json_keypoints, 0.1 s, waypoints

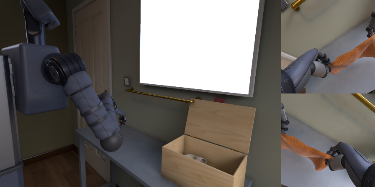R 458 -64 142, 1 14 -99, 99 -17 -1, 0, tips 16 45 121, 21 60 125, 4 60 124, -12 57 121, -27 58 109. L 490 128 144, -4 -13 -99, -98 17 1, 2, tips 16 -43 122, 21 -59 125, 4 -61 125, -13 -56 121, -27 -58 109. Camera -224 -815 506, 77 62 -15, 63 -77 1
{"right": {"points": [456.4, -80.8, 260.5, 448.2, -62.5, 141.7, 467.9, -66.0, 141.5], "thumb": [16.0, 45.1, 121.4], "index": [21.2, 59.8, 124.6], "middle": [4.0, 60.3, 124.0], "ring": [-12.5, 57.0, 121.3], "little": [-27.5, 58.5, 109.3]}, "left": {"points": [494.6, 143.7, 262.6, 479.2, 129.6, 143.9, 501.1, 125.8, 143.6], "thumb": [15.9, -42.9, 122.0], "index": [21.0, -59.1, 125.2], "middle": [4.3, -61.0, 124.5], "ring": [-12.7, -55.6, 121.4], "little": [-27.2, -57.8, 108.9]}}

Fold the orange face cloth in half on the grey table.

{"right": {"points": [433.7, -93.2, 256.3, 423.9, -74.6, 137.8, 443.7, -77.6, 137.4], "thumb": [17.3, 54.7, 117.3], "index": [20.6, 51.4, 121.6], "middle": [4.1, 57.3, 122.9], "ring": [-12.5, 58.6, 121.3], "little": [-27.4, 58.4, 109.3]}, "left": {"points": [468.6, 133.2, 258.2, 453.5, 118.1, 139.7, 473.3, 115.1, 139.2], "thumb": [17.4, -54.2, 116.8], "index": [20.8, -50.3, 121.7], "middle": [4.5, -58.1, 122.9], "little": [-27.1, -57.8, 108.9]}}
